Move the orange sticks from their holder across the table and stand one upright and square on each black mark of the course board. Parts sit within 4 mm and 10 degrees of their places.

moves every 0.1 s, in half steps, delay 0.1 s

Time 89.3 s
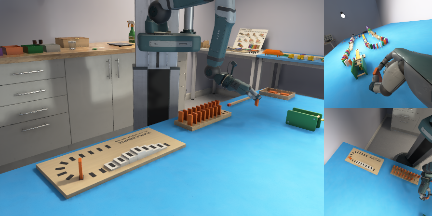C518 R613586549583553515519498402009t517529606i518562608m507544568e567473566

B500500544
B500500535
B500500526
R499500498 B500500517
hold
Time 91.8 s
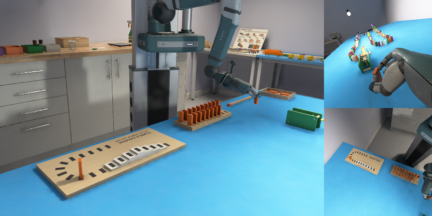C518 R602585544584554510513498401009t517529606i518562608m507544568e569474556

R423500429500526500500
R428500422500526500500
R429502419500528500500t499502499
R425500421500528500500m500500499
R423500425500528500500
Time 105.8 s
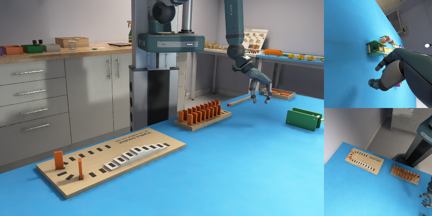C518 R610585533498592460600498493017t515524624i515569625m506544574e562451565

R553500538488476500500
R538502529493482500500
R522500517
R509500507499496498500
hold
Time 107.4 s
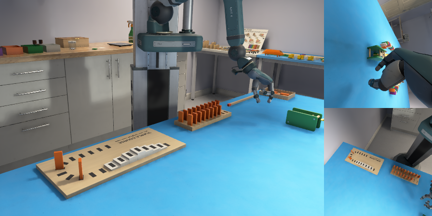C518 R604585529497589454600499491017t515524624i515569625m506544574e556453567

B472502429
R499500498 B471502423
B470502421
B469502419
B468502418
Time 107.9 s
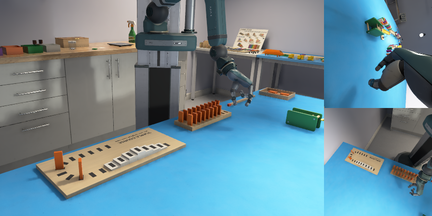C518 R576585519486589456594499467017t515524624i515569625m506544574e537453568

B469502420
B470502423
B472502427
B475502434
B478502442
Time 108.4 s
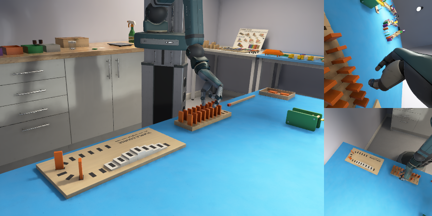C518 R540585516473589462580498440017t515524624i515569625m506544574e520453574

R500500500 B481501451
B484501460
B488501470
R500500500 B493501481
hold
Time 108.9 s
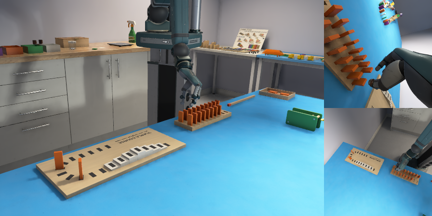C518 R524585519469589466571498429017t515524624i515569625m506544574e512453578

R502500499
hold
hold
hold
R496500500 B500500500
R490500499500502500500
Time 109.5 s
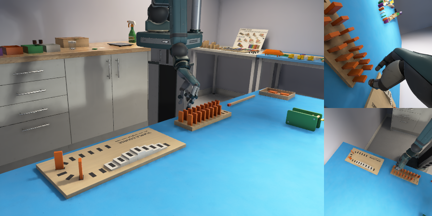C518 R525585519469589466571498429017t515524624i515569625m506544574e512453578

R486500499502504499500
R485504498501506497500
R489526497
R495548499
R498548501
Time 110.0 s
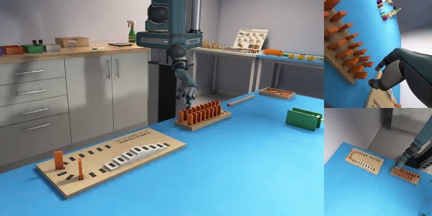C518 R522589518468589468568498427017t515524624i515569625m506544574e511457576

R498534501
R498520501
R500512500
hold
hold
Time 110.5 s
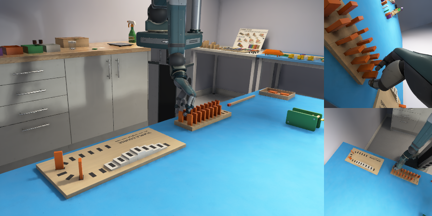C518 R521596518468589468568498427017t515524624i515569625m506544574e511462573

Rt500504500i500496500
hold
Rt500504500i500496500
Rt500503500i500496500
Rt500503500i500496500
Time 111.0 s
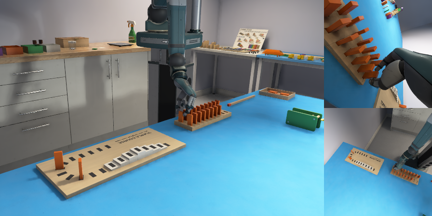C518 R522596518468589468568498427010t515529624i516565625m506544574e511462573

Rt500504500i500496500
Rt500502499i500498499m500500499
Rt500503499i500497499m500500497
Rt500505499i500495499
Rm500500497
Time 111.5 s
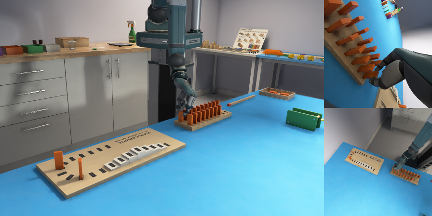C518 R522596518468589468568498427009t515529624i515563625m506544572e511462573

Rm500500497
hold
hold
R500486500
R500466500
R498436501
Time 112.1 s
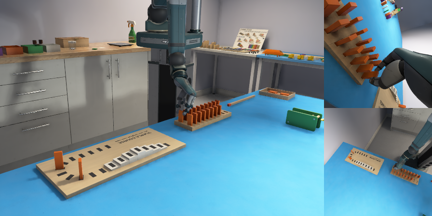C518 R522591518468589468569498427009t515530624i515563626m507544569e511459575

R501416502
R506430510500498500500
R514458520501496502500
R525482534501492502500
R538494547500488500500
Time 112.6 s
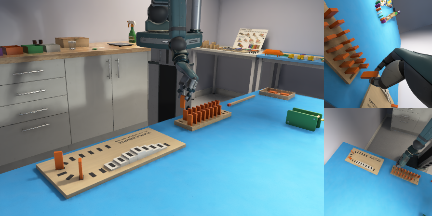C518 R524578522469589467571498430009t515530624i515563626m507544569e511446583

R552500564500484500500
R562500577500482500500
R566500584500480500500
R567500586500478500500
R567502586500476500500
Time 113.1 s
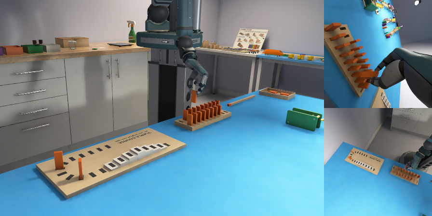C518 R541578544476589461583498444009t515530624i515563626m507544569e521443589

R567502586502476499500
R570502586502474499500
R570500586502474499500
R568500587500472500500
R567500586500472500500
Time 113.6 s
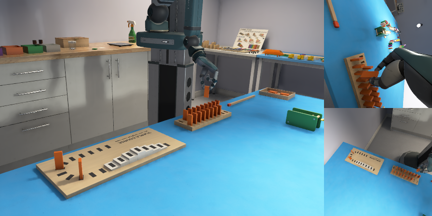C518 R558578566486589456594498466009t515530624i515563626m507544569e534442598

R564500581502472499500
R560500574502474499500
R548500562502480499500
R537500546502484499500
R523500526
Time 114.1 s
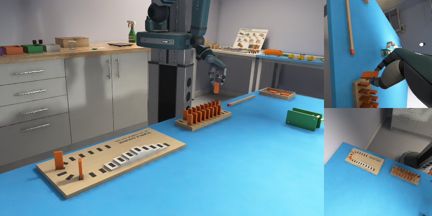C518 R570578581493589455599499483009t515530624i515563626m507544569e543442607

hold
hold
hold
hold
B503500499
B508500498
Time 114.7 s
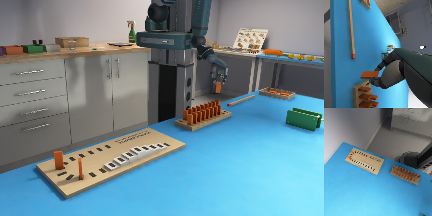C518 R571578582494589455599499484009t515530624i515563626m507544569e544442607

B515500496
B521500493
B527500491
B532500489
B538499488
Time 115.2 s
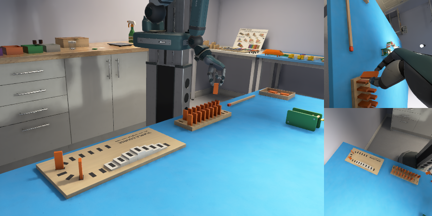C518 R563578570493589455598498482009t515530624i515563626m507544569e537442596

B543499486
B549499487
B553499486
B558499485
B561499483
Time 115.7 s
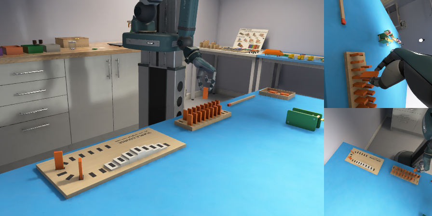C518 R544578545491589456597498477009t515530624i515563626m507544569e519442572

B565499482
B568499481
B571499481
B572499479
B574498479
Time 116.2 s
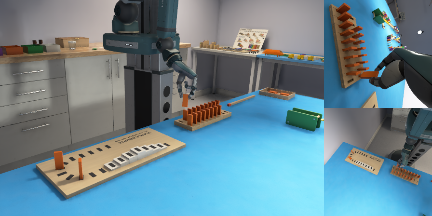C518 R519578515488589457596498471009t515530624i515563626m507544569e493442541

R498500501 B575498478
B576498480
B576499480
B576499480
B575498478
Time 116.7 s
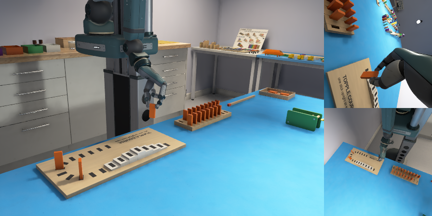C518 R486578481485589458593498463009t515530624i515563626m507544569e462442509

B573498478
B571499481
B569499483
B566499481
R500500500 B563499482
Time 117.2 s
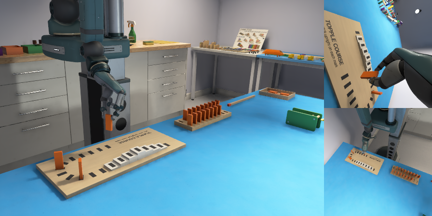C518 R449578449481589459590498456009t515530624i515563626m507544569e430442481

B559499483
B555499485
B550499486
B545499488
B540499489
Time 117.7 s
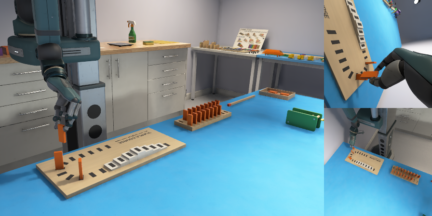C518 R424579430479589460587498451009t515530624i515563626m507544569e405442461

B535499491
B529500493
B523500495
B517500495
B511500496
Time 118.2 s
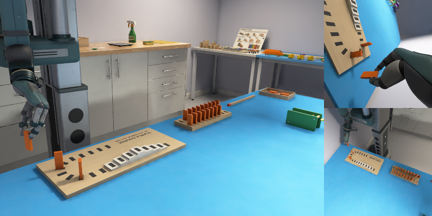C518 R409579419478589461586498449009t515530624i515563626m507544569e392442452

hold
hold
hold
hold
hold
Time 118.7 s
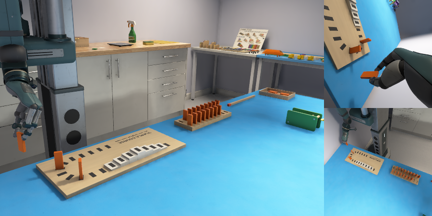C518 R407578418478589461586498448009t515530624i515563626m507544569e391442451

R508500505500498500500
R515500510500496500500
R528500516500492500500
R539500523500486500500
R552500532500482500500
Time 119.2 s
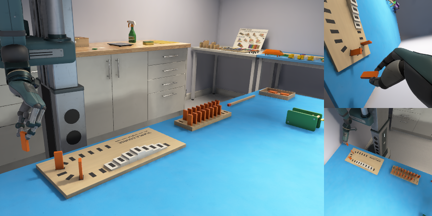C518 R411579420480589460588498452009t515530624i515563626m507544569e395442453

R558498540500480500500
R560498541500480500500
R556500539500482500500t499504499m500500499
R548500530499484498500
R537500522499488498500
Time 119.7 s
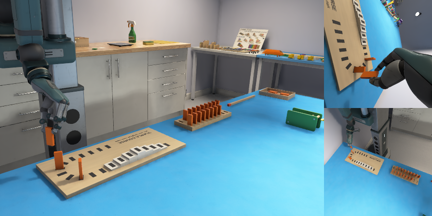C518 R426578430487589456595498469009t514530624i515563626m507544569e403442459

R520500514
hold
hold
R501500502
hold
hold
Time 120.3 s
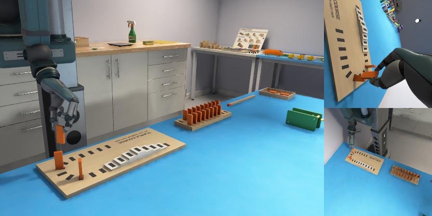C518 R429578431489589456596498472009t514530624i515563626m507544568e405442461

R500516500501502497500
R498536501501504495500
R498558501
R500568500
R500558500500500500500
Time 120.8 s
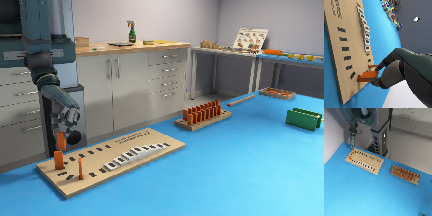C518 R429587431490590457595496470009t514530624i515563626m507544568e410453455

R500536500
R501520502
R499510503t502504499
hold
R500500500
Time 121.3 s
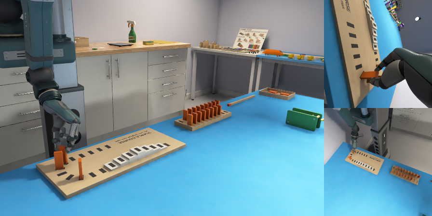C518 R429595432490590457595496470009t515529624i515563626m507544568e412459452

hold
hold
Rt500502500i501498500
Rt500501500i500501500
Rt500498500i500502500
Rt500496500i499504500
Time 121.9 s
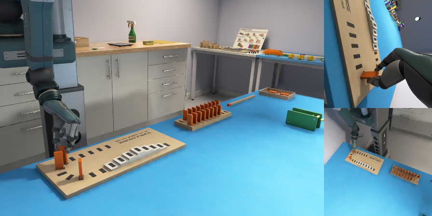C518 R429595432490590457595496470010t515529625i515564626m507544568e412459452

Rt500494500i500506500m500500502
Rt500497500m500499503
Ri500502500m500499503
Rm500500502
R500492500m500500502
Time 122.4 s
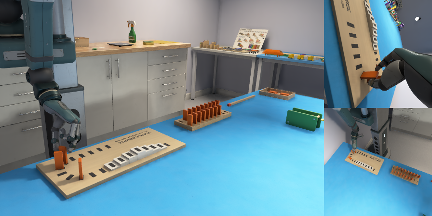C518 R429595432490590457595496470017t515524624i515569626m507543572e412459452

R500478500m500500502
R500468500502502499500
R503464501504504500500m499501501
R509472499508506498500
R513486499511510496500
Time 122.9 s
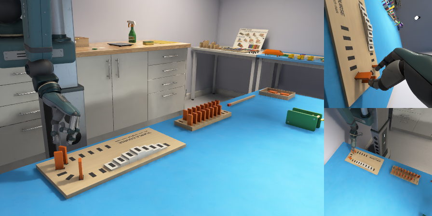C518 R430588432490591461594496466017t515524624i515569626m506544574e409451456

R517496497518514494500m500500501
R520498498521520492500
R522498498522522489500
R523498500522524489500
R522498498522524489500
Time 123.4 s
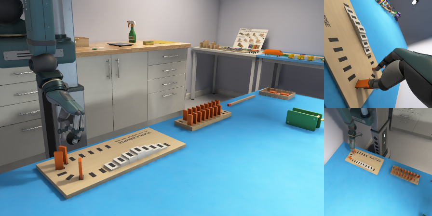C518 R436587432492598481586497448017t515524624i515569626m506543574e409448458

R521498499521524488500
R521498499518526487500
R521498499518526487500
R520500498517526485500
R518500499514526485500
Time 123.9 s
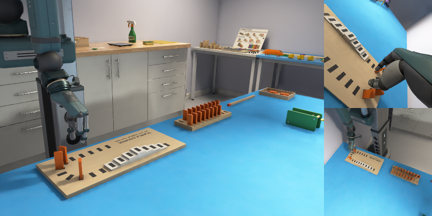C518 R441587432502600498571498429017t515524624i515569626m506543574e409448459

R516500500514524485500
R516500500512524486500
R514500501511520487500
R510500501508516490500
R505500501506510494500
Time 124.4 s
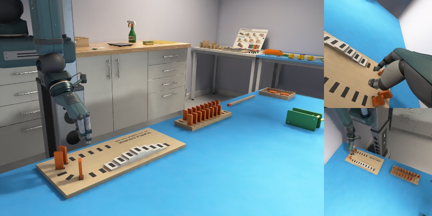C518 R445587432513599507557498418017t515524624i515569626m506543574e410449459

R503500501
hold
hold
hold
B498500501
B492500502
